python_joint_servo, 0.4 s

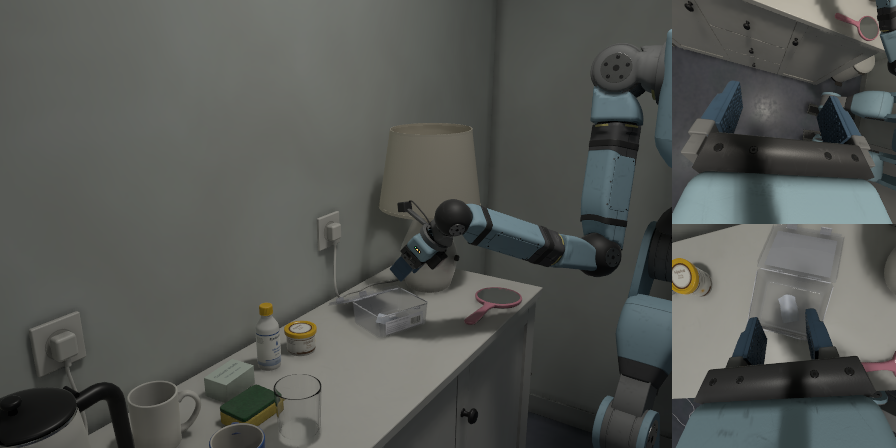R joints 15 -4 32 102 -43 -87 -131, 487 -593 149, 1 -64 -77, -100 -1 -1, 50. L joints 38 8 -31 97 64 -87 145, 595 -4 322, 2 -75 -66, -100 -8 5, 94. Torso joints 433. Camera 1607 73 647, -76 -58 -29, -60 80 -3
right.servo_j([0.258, -0.064, 0.558, 1.780, -0.749, -1.512, -2.288])
right.gripper.move(0.050)
left.servo_j([0.659, 0.141, -0.545, 1.687, 1.122, -1.527, 2.532])
left.gripper.move(0.094)
torso.move(0.433)

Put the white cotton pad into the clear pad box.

right.servo_j([0.246, -0.073, 0.529, 1.801, -0.788, -1.511, -2.275])
left.servo_j([0.659, 0.142, -0.544, 1.689, 1.122, -1.527, 2.532])
